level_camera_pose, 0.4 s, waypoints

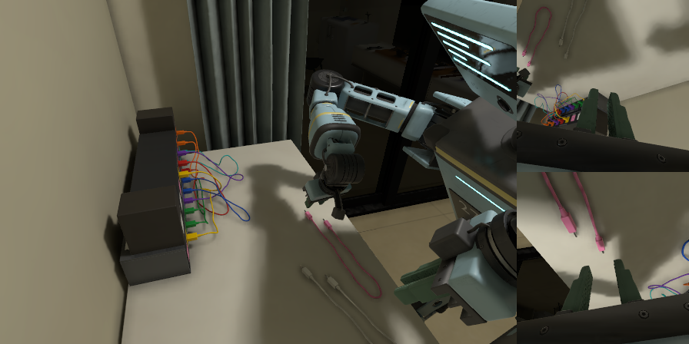R 151 571 686, -18 86 47, -94 -1 -35, 31. L 184 341 238, -39 86 32, -63 1 -77, 14. Base. Camera 1433, -1 56 83, 100 2 0
R538643422482586547406499465031 L546585310461586532437501423014 B500500500

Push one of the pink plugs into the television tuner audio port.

R537646425482586547406500465027
